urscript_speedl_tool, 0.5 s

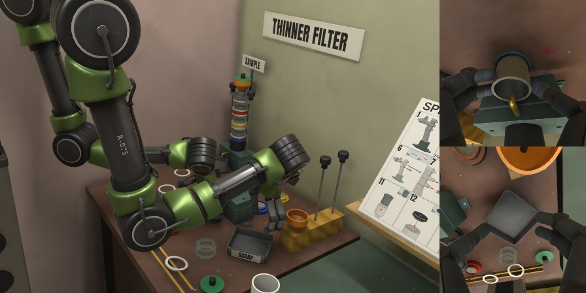R 146 602 863, 0 100 0, 40 0 -92, 62, tips 0 -40 139, 12 39 139, -12 39 139. L 18 661 997, 25 97 7, -24 0 97, 41, tips 0 29 129, 12 -29 130, -12 -29 130. Base. Camera 695, 2 42 91, 100 -5 0

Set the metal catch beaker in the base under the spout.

speedl(in_tool([0.000, 0.000, 0.000, 0.00, 0.00, 0.00]), a=5) # right
rq_move(130) # right
set_thumb([0.000, 0.000, 0.000]) # right
set_index([0.000, 0.000, 0.000]) # right
set_middle([0.000, 0.000, 0.000]) # right
speedl(in_tool([0.003, -0.001, 0.013, 0.00, 0.00, 0.00]), a=5) # left
rq_move(201) # left
set_thumb([0.000, 0.000, 0.000]) # left
set_index([0.000, 0.000, 0.000]) # left
set_middle([0.000, 0.000, 0.000]) # left
set_base([0.000, 0.000, 0.000])
